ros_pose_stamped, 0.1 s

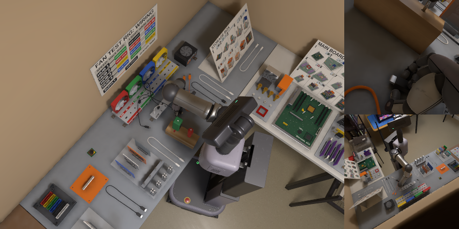R 291 -289 800, -32 2 -95, 21 98 -5, 13, tips 14 21 91, 14 57 92, 5 36 62, -8 34 55. Base. Camera 221 376 2443, 7 -36 -93, -95 -30 5
pose: {position: {x: 0.2915, y: -0.2894, z: 0.7996}, orientation: {x: -0.109, y: -0.980, z: 0.008, w: 0.164}}
gripper: {position: 0.0126}
thumb: {thumb_x: 0.0141, thumb_y: 0.0215, thumb_z: 0.0905}
index: {index_x: 0.0142, index_y: 0.0571, index_z: 0.0920}
middle: {middle_x: 0.0055, middle_y: 0.0363, middle_z: 0.0622}
ring: {ring_x: -0.0083, ring_y: 0.0340, ring_z: 0.0549}
base: {forward: 0.0000, left: 0.0000, turn_left: 0.000}

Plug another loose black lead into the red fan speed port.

thumb: {thumb_x: 0.0140, thumb_y: 0.0216, thumb_z: 0.0905}
index: {index_x: 0.0141, index_y: 0.0569, index_z: 0.0920}
middle: {middle_x: 0.0055, middle_y: 0.0362, middle_z: 0.0625}
ring: {ring_x: -0.0083, ring_y: 0.0340, ring_z: 0.0553}
base: {forward: 0.0000, left: -0.0001, turn_left: 0.000}
